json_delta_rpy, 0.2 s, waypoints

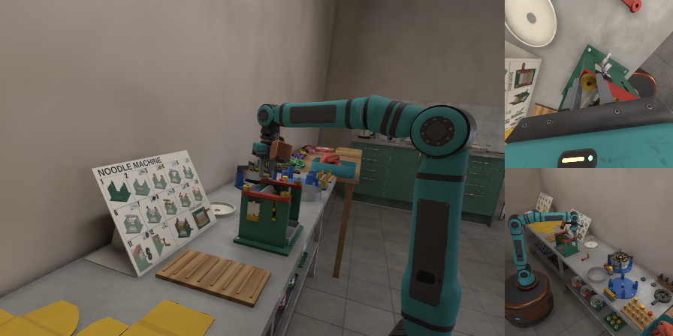R 596 -275 199, 0 0 -100, -77 -64 0, 27. Base. Camera 333 782 455, 28 -94 -21, -95 -31 8

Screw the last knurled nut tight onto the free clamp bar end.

{"arm": {"position": {"x": 0.2, "y": 0.1, "z": -0.4}, "rotation": {"roll": -0.1, "pitch": 0.6, "yaw": -32.0}, "grip": 0.17}, "base": {"forward": 0.0, "left": 0.1, "turn_left": 0.0}}
